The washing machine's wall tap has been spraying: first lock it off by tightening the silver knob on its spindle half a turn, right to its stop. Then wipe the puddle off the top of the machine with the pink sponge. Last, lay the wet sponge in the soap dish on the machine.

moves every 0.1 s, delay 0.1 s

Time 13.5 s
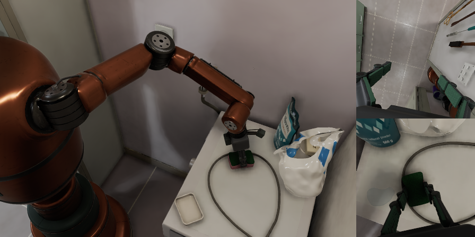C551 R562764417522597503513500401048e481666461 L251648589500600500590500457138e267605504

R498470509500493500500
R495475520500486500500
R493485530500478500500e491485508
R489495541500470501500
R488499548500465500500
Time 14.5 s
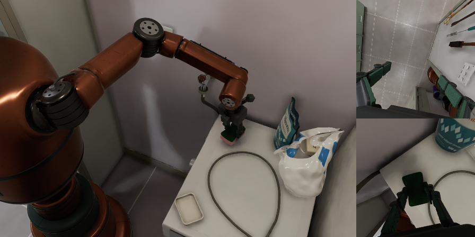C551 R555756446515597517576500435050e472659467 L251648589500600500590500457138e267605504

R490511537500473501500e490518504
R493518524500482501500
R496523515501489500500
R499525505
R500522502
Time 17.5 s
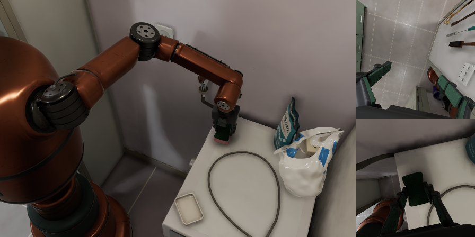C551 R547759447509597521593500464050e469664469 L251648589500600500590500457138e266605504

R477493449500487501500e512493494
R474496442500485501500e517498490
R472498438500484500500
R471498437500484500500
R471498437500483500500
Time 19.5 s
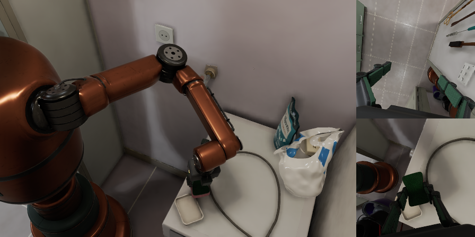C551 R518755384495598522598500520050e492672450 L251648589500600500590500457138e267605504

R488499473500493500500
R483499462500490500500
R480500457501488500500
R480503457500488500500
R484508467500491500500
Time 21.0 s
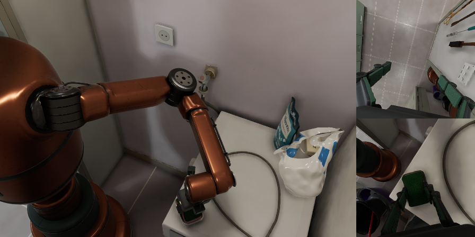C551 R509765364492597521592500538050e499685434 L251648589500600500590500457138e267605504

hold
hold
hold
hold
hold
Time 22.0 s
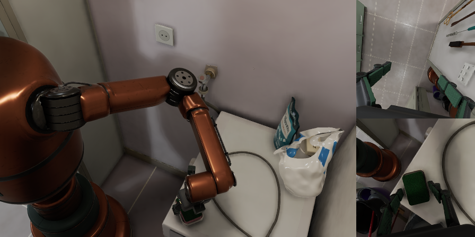C551 R509762364492597521592500538082e500685434 L251647589500600500590500457138e267605504

R504456490
R504455490
R504463492e509479494
R502473494e508478496
R501484497e506481497
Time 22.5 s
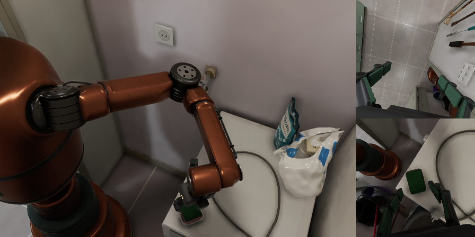C551 R511745360492597521592500538082e504675432 L251647589500600500590500457138e267605504

Re504488498
hold
hold
hold
hold
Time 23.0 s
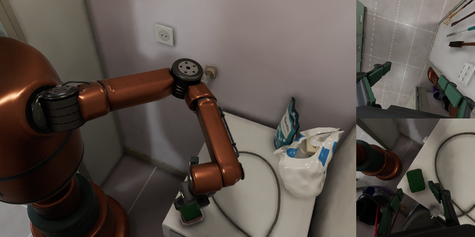C551 R511743360492597521592500538082e505672432 L251648589500600500590500457138e267605504

hold
hold
hold
hold
hold
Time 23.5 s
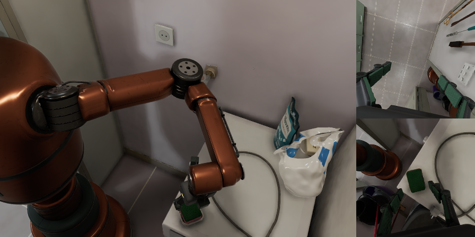C551 R511743360492597521592500538082e505672432 L251648589500600500590500457138e267605504

hold
hold
hold
hold
hold
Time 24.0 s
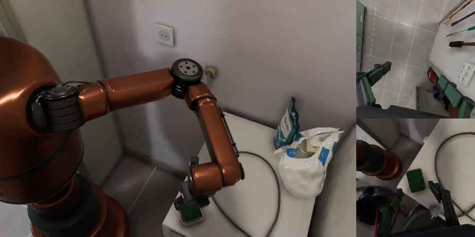C551 R511743360492597521592500538082e505672432 L251648589500600500590500457138e267605504

hold
hold
hold
hold
hold
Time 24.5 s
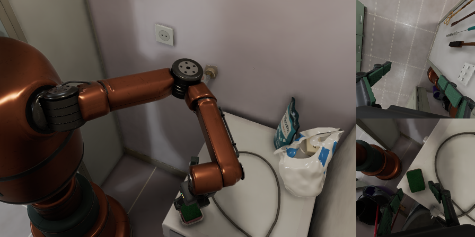C551 R511743360492597521592500538082e505672432 L251648589500600500590500457138e267605504

done
